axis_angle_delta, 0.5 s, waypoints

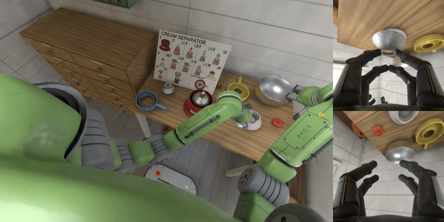R 576 -356 280, 59 -25 -76, 39 92 0, 47, tips 18 -31 146, 18 31 146, -18 31 147, -18 -31 147. L 508 -208 154, 44 -53 -72, 78 63 0, 27, tips 18 21 146, 18 -22 147, -18 -6 141, -18 6 141. Base. Camera 93 24 730, 44 19 -88, 40 -92 0

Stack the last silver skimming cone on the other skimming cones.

right position: 0.0 0.0 0.0; rotation: -0.85 -0.05 -0.53 0.1; gripper: 4.7; thumb: 0.0 0.0 0.0; index: 0.0 0.0 0.0; middle: 0.0 -0.1 -0.1; ring: 0.0 0.0 0.0
left position: 4.8 18.5 8.0; rotation: 0.00 0.02 1.00 29.5; gripper: 1.2; thumb: 0.0 -1.4 -0.5; index: 0.0 2.1 -0.7; middle: 0.0 0.4 -0.2; ring: 0.0 -0.4 -0.2
base: 0.0 0.0 0.0
